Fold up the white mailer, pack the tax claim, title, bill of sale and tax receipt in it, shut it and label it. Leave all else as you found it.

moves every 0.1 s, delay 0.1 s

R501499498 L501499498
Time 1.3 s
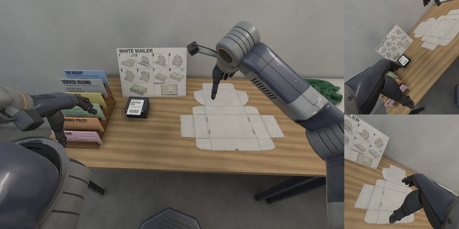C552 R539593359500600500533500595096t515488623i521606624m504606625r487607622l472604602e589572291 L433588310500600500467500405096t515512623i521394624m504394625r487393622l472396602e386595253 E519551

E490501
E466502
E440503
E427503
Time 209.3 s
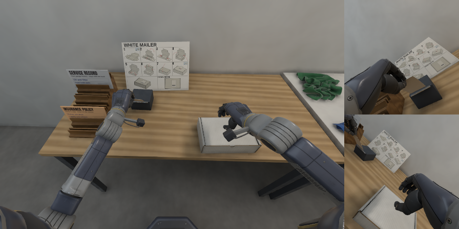C550 R549617343493594533480466592035t515522624i521572625m504572625r488572622l473574609e615600251 L450623379504569572498572431000t515460624i520449625m504448625r488453621l472450609e415629256 E500549

L499480436479498501500e474486495
L498481439480499501500e479487502
L498484449483499501500e483488509
L498489462487499501500e487489512
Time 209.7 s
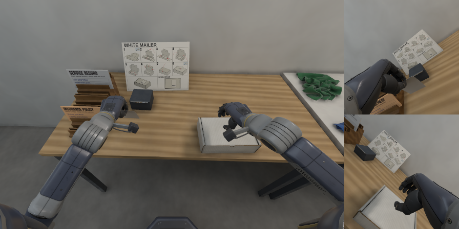C550 R549617343493594533480466592035t515522624i521572625m504572625r488572622l473574609e615600252 L449614349501588547499547412000t515460624i520449625m504448625r488453621l472450609e403623254 E500549

L499494479492499500500e493492510
L499497491496499500500
hold
Lt500494497m501503498
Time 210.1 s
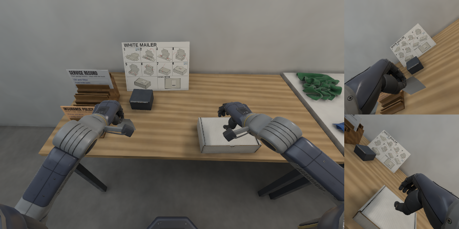C550 R549617343493594533480466592035t515522624i521572625m504572625r488572622l473574609e615600252 L448611341500593538500538407000t515460624i520449625m504448625r488453621l472450609e401622256 E500549

hold
hold
hold
hold
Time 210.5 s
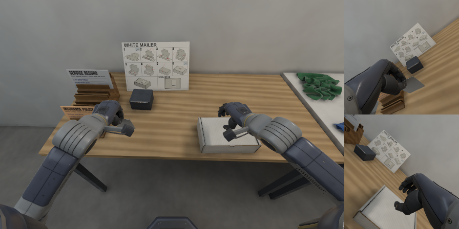C550 R549617343493594533480466592035t515522624i521572625m504572625r488572622l473574609e615600252 L448611341500593537500537407000t515461623i520450625m504448624r488453621l472450609e401621256 E500549

B498495502
B495484505
B492471510
B489459513
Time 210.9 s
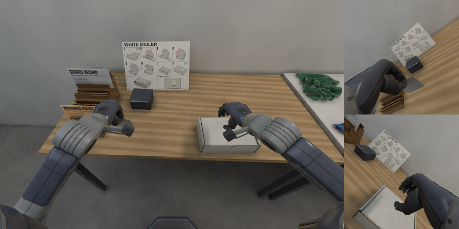C550 R550617343493594533480466592035t515522624i521572625m504572625r488572622l473574609e617600251 L449612341500593537501537407000t515461623i520450625m504448624r488453621l472450609e403621255 E500549

B486450516
B484444518
B483441519
B484442519
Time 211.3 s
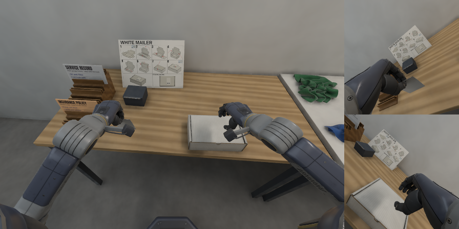C550 R549617343493594533480466592035t515522624i521572625m504572625r488572622l473574609e615600251 L449611341500593538500538407000t515461623i520450625m504448624r488453621l472450609e401621256 E500549

B485447517
L499500500 B487454515
B489462512
B493474509
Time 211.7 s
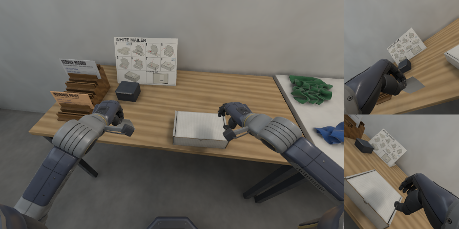C550 R549617343492594533480466592035t515522624i521572625m504572625r488572622l473574609e614600252 L448611341500593538500538407000t515461623i520450625m504448624r488453621l472450609e400621256 E500549

B496487505
hold
hold
hold
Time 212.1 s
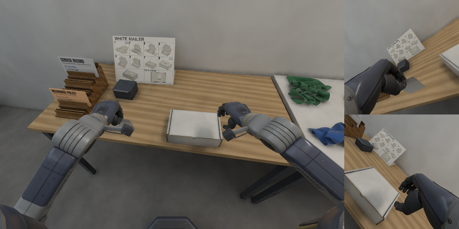C550 R548617343493594533480466592035t515522624i521572625m504572625r488572622l473574609e614600253 L447611341500593538500538407000t515461623i520450625m504448624r488453621l472450609e400621256 E500549

hold
hold
hold
hold
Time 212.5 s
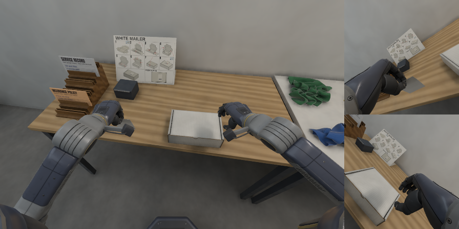C550 R549617343493594533480466592035t515522624i521572625m504572625r488572622l473574609e615600252 L448611341500593538500538407000t515461623i520450625m504448624r488453621l472450609e401621256 E500549

hold
R505502507497490498500r500498500l500498500 L523504504500505500500
R511503515494479495500t500505500i500498500m500499500r500497500l500496500 L548506509500510500500
R516502520494476495500t500503500m500497500 L562503512500508500500e516494548
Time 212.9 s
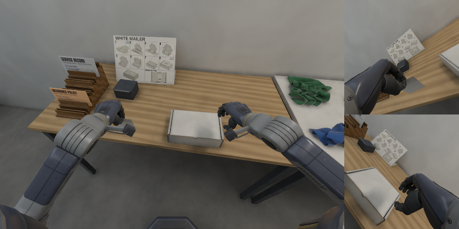C550 R550617344492595531474468591035t515522624i521572625m504572625r488572622l473574609e617597252 L452612342501593538498538407000t515461623i520450625m504448624r488453621l472450609e402622259 E500549

R516502521495477496500t500503500i500499500m500499500r500497500l500496500 L565498513500505500500e523488559
R515501520495477496500t500507499i500496500m500497500 L566495513501502500500e533486561
R513500519495476495500t500504500m500495500r500496500l500497500 L566494513502501499500e541485555
R512501518495476495500i500496500 L566497514505500499500e544486544
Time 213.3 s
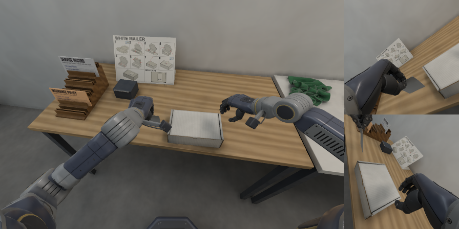C550 R556619352491598519441479578028t515527624i521569625m504570625r488568622l472569609e622578260 L480612348504593537490537408000t515461623i520450625m504448624r488453621l472450609e412617282 E500549

R512502518494476496500t500501500i500499500m500499500r500497500l500497500 L565502515507500499500e544488533
R512502518494476496500t500507498i500497499m500499499 L559508513510501499500e539494520
R510502517495477495500t500499500i500501500m500499500r500498500 L551512510513501498500e531500508
R506501511497484496500t500502500i500499500 L536515506519500497500e519507497
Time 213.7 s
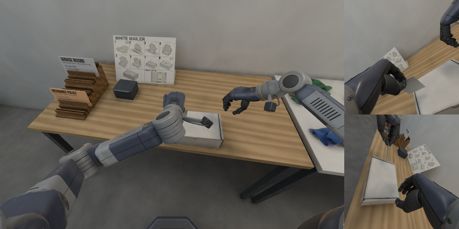C550 R562620361492599507416490553019t516531624i521565625m504566625r488564622l472566609e617577274 L507613355504589546490546412000t515461623i520450625m504448624r488453621l472450609e431612298 E500549

R503499505498492498500t499498502i500499501m500498501 L523516501523500497500e507512490
Rt500501500i500499500m500499500 L518518498525501497500e504513488
Rt500507498i500496499m500497499 L517518498525501497500e507510491
Rt499500500i500498500m500499500 L514516498521501498500
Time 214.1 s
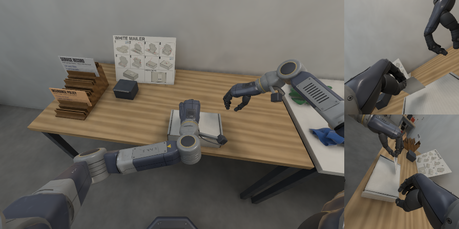C550 R564620364495600502408495540018t515531624i521564625m504564625r488563621l472565609e613575282 L521619358507570571493572431000t515461623i520450625m504448624r488453621l472450609e437616295 E500549

Rt500498501 L511512499516501498500
L505507500509500498500
L500502499503500499500
L498499499
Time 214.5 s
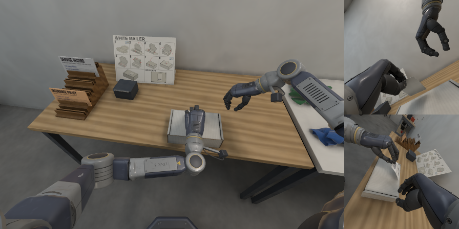C550 R564621364495600502408495540016t515532624i521562625m504563625r488563621l472565609e613575282 L526624359510550586494586450000t515461623i520450625m504448624r488453621l472450609e440618293 E500549

hold
hold
hold
hold
R498499499
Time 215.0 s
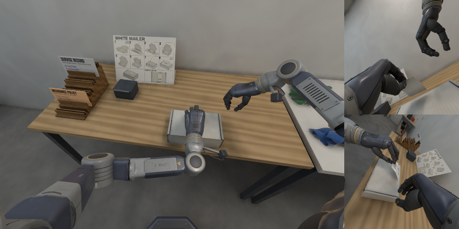C550 R564621364495600502408495540016t515531625i521562625m504563625r488563621l472565609e613575282 L526624359510550586494586450000t515461623i520450625m504448624r488453621l472450609e440618293 E500549

L498499499
hold
hold
hold
L499505499
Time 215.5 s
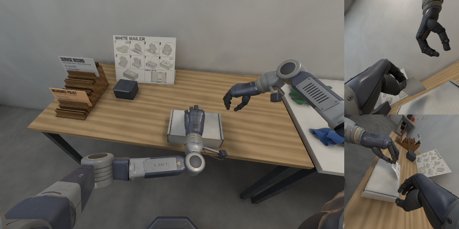C550 R564621364495600502408495540016t515531625i521562625m504563625r488563621l472565609e613575282 L526624359510550586494586450000t515461623i520450625m504448624r488453621l472450609e440618293 E500549

L499510498
L499512498
R496501500 L499512498t500494499m500501500
R478508505 L499513494
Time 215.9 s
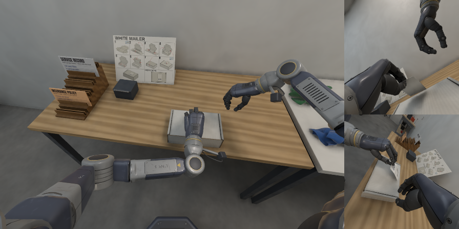C550 R564621364495600502408495540016t515531625i521562625m504563625r488563621l472565609e613575282 L526628358510550586494587450000t515461623i520450625m504448624r488453621l472450609e440619292 E500549

R458516509 L498513491
R445521512 L497513490t501493498i500507498m500503499l501501500
R441524514e474509528 L497513490
R445528512e472510527 L498515491
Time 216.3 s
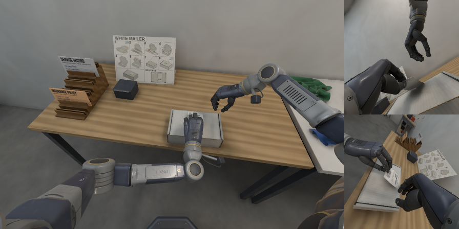C550 R549627368495600502408495540016t515531625i521562625m504563625r488563621l472565609e607579289 L525634355510550586494586450000t515461624i520450625m504448625r488453621l472451610e440621290 E500549

R453530509501500500500e473512522 L499518492
R468528504e480513513 L499518493
R484523501e488512506 L499516494t500492498i499507497m500504499
R494518499e493510502 L500510495
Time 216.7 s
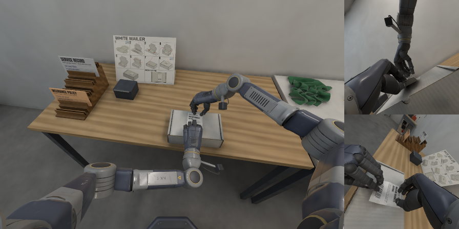C550 R529640372496600502408495540016t515531625i521562625m504563625r488563621l472565609e597584298 L525642352510550586495587450000t515461624i521450625m504448625r488453621l473451609e442623287 E500549

R499514499
R500508499 Lt501490497m500502499
R499504498 L499500500
R499497495t499499500
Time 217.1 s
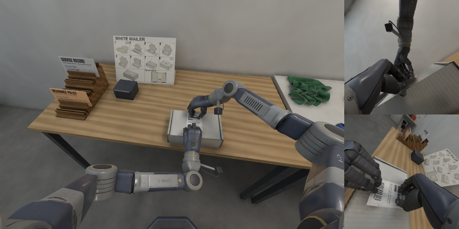C550 R527645373495600502409495540016t515532624i521562625m504563625r488563621l472565609e595586299 L525644352510550586495587450000t515462625i520451625m504449625r488452621l473451609e442623287 E500549

R498491490 Lt500492497i500505498m500501499
R498492482 Lt500497499i500502499m500501500r500501500
R497499476 Lt500501500i500499500m500499500r500499500l500499500
R498510482e507504492 L499497499t500502500i500498500m500497500r500498500l500498500
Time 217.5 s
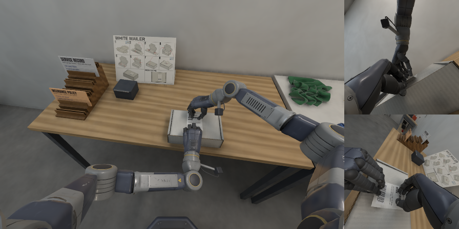C550 R527643368495600502408495540017t515531624i521562625m504563625r488563621l472565609e598586296 L525644351510550586494586450000t515462625i521451625m504450625r488451621l473451609e442623286 E500549

R499516493 L499496500t500503500i500496500m500496500r500496500l500496500
R499511499 L499496501t500504500i500495500m500495500r500495500l500495500
L500496501t500509499i500488500m500489500r500491500l500486500
L500496502t500509499r500493499
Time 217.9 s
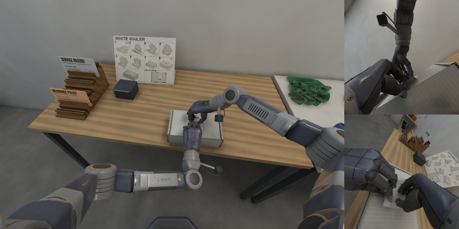C550 R527645365495600503409494540016t515531624i521562625m504563625r488563621l472565609e600587295 L525643353510550586494587450005t515466625i521447625m504446625r488447621l473448609e442623288 E500549

Rt500500501 L500496501t500507499r500492500
Rt500500501 L499497495t501504499r499494501l500496500
L498498490
L499498485t500500499e498501498
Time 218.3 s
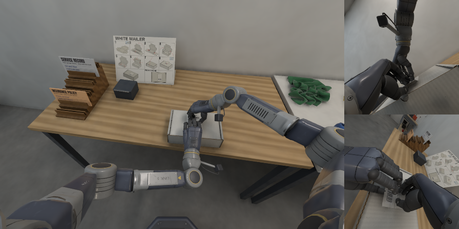C550 R527645365496600502409495540016t516531624i521562625m504563625r488563621l472565609e600586295 L525642353510550586495587450024t515475624i521437625m504436625r488438621l473435609e442623288 E500549

L499497483t500499500r500499500l500499500
Rt494499501 L498496476t500498500
Rt492498501 L498494471t500497500
Rt491497501 L497497483t500495500
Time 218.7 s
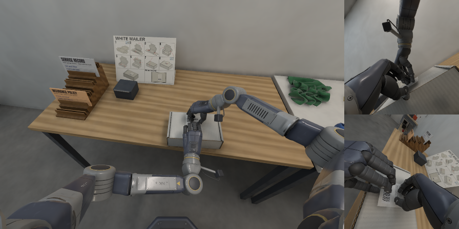C550 R526645365496600502409495540014t520533624i521562625m504563625r488563621l472565609e600586295 L524641346510550586494587451024t515475624i521437625m504436625r487436622l473434609e440624286 E500549

Rt491496500 L499500496
Rt491496500
Rt490496500
Rt489496500
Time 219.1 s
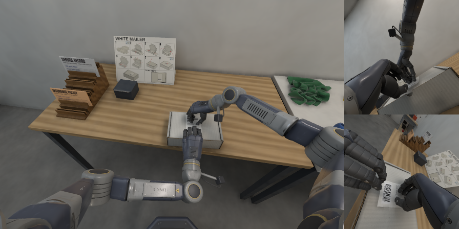C550 R526645365495600502409495540015t519533624i521562625m504563625r488563621l472565609e600587296 L524640342510550586495587450019t515470624i521437625m504436625r487436622l473434609e439625285 E500549

hold
Rt488496501 L500500501
R502510502t488496501 L500501502
Rt487496501
Rt487495500
Rt487495500
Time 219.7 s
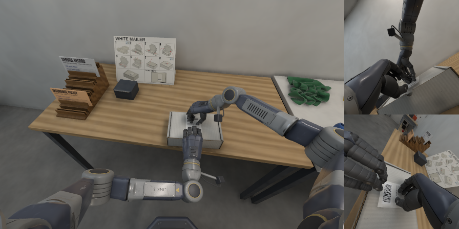C550 R526645365495600501409495540015t517532624i521562625m504563625r488563621l472565609e600587296 L524640343510550586495587450019t515470624i521437625m504436625r487436622l473434609e440625285 E500549

Rt486495500
R502505500t486495500 L497495497495499501500t500502500i500498500m500499500r500499500l500498500
R501494493 L490486490485497501500
R499490481501498500500t491494500 L485479485477496501500t500503500i500497500m500497500r500497500l500498500e491504493
R494493465501496501500t503499500 L483476483476496502500e497502496
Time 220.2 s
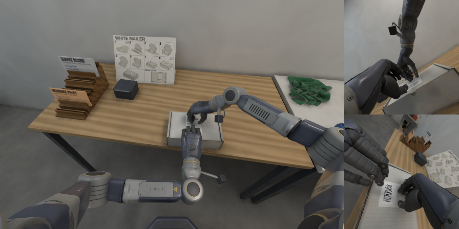C550 R526644361496600502408495540019t504528624i521562625m504563625r488563621l472565609e601586293 L521637338507563577496578437022t515472624i521435625m504435625r487435622l473432609e438626282 E500549

R494502465t509503500 L480475484476498503500t500503500i500497500m500497500r500497500l500497500e497500498
R496509481500498500500t510503500 L475475489476501503500e493498500
R499510496 L467477498477505502500t500504500i500496500m500496500r500496500l500496500e484496501
R499506501t503501500 L459479505479508502500e475495501
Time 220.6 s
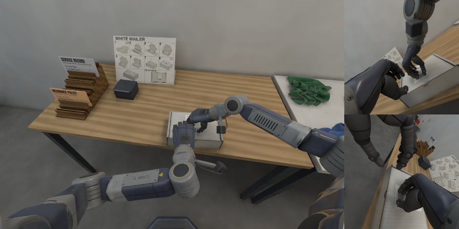C550 R524645351495600502407495536017t513530624i521562625m504563625r488563621l472565609e605587288 L511627333504587550493550414028t515475624i521432625m504432625r487431622l473429609e435626282 E500549

R502492499500504500500t501498500i500503500m500502500r500503500l500502500 L449482510483511503500t500505500i500495500m500495500r500495500l500495500e471501486
R507472496501510502500t501498500 L440488513488513503500e467506470
R522460492502514503500t500495500i500505500m500505500r500505500l500505500 L441492513493513502500t500504500i500496500m500496500r500496500l500495500
R543464485503516503500e531482458 L449493511495511501500l500497500
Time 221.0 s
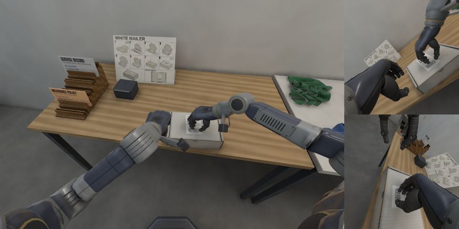C550 R527638350494600504411493545021t515528624i521565625m504565625r488566621l472567609e608584285 L488621336507596528477528407038t515480624i521427625m504426625r487426622l473424609e423626274 E500549

R558471482503517503500t500495500i500506500m500506500r500505500l500506500e531486445 L465495508496507501500
R562475482502518503500i500504500e525491440 L485499503
R561476482502517503500t500494500i500506500m500506500r500506500l500506500e517494440 L497501501
R560476482502517503500t500496500m500504500e511494441 L500501500500500500500
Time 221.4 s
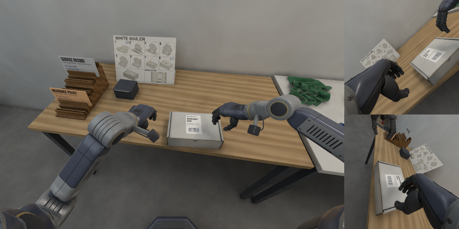C550 R552625343491599510426487566033t515523624i521571625m504571625r488571622l472574609e621578263 L476619340508597523468524408042t515481624i521425625m504424625r487424622l473422610e414625269 E500549

R552479484501515502500t500496500i500504500m500504500r500504500l500504500e506494450 L499500499
R538484487501511502500e501497465
R523490492500506501500
R509496497500503500500
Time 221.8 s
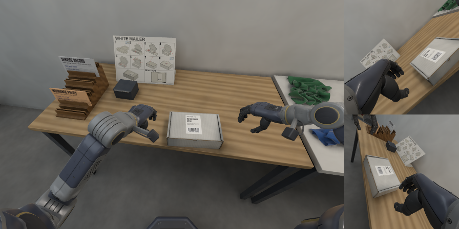C550 R573617337489598514442482579042t515519624i521576625m504576625r488576622l472578609e624576239 L476619340508597523468524408042t515481624i521425625m504424625r487424622l473422610e413625269 E500549

hold
hold
hold
hold
hold
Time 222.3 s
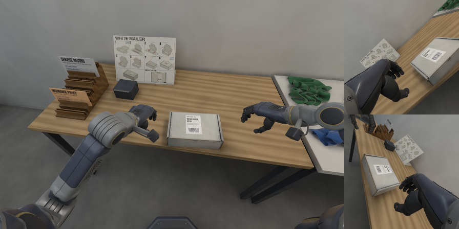C550 R573616337490598514443482580042t515519624i521576625m504576625r488576622l472578609e624576239 L476620340508597523468524408042t515481624i521425625m504424625r487424622l473422610e413625269 E500549

L499500497
hold
hold
hold
hold
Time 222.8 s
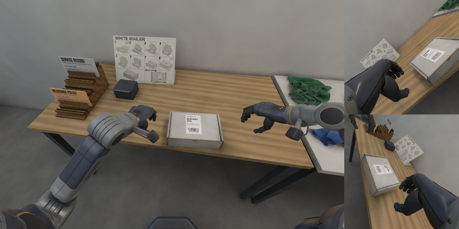C550 R573617337490598514443482580042t515519624i521576625m504576625r488576622l472578609e624576239 L476620339508597523468524408042t515481624i521425625m504424625r487424622l473422610e414626268 E500549

hold
hold
hold
hold
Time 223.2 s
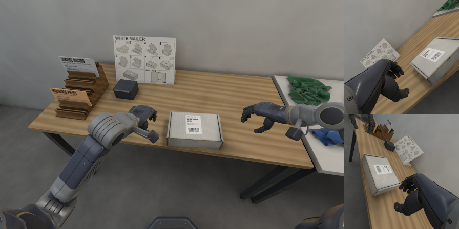C550 R573617337490598514443482580042t515519624i521576625m504576625r488576622l472578609e624576239 L476620339508597523468524408042t515481624i521425625m504424625r487424622l473422610e414626268 E500549

hold
hold
hold
hold
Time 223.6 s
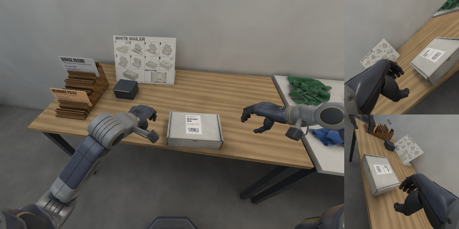C550 R573617337490598514443482580042t515519624i521576625m504576625r488576622l472578609e624576239 L476620339508597523468524408042t515481624i521425625m504424625r487424622l473422610e414626268 E500549

done
